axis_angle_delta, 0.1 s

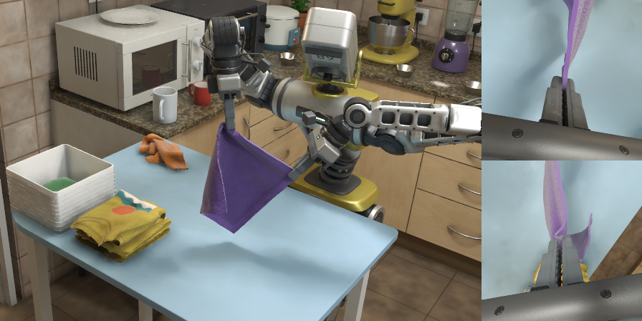R 482 -8 339, -1 14 -99, 71 70 8, 4. L 385 118 217, 37 -49 -79, -79 -62 1, 3. Base. Camera 1507 774 906, -72 -52 -46, -61 79 6

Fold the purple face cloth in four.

right position: 0.5 1.5 -0.5; rotation: 0.32 0.10 -0.94 6.1; gripper: 0.0
left position: -1.5 1.0 0.7; rotation: 0.46 0.35 0.81 8.9; gripper: 0.1
base: 0.0 0.0 0.0
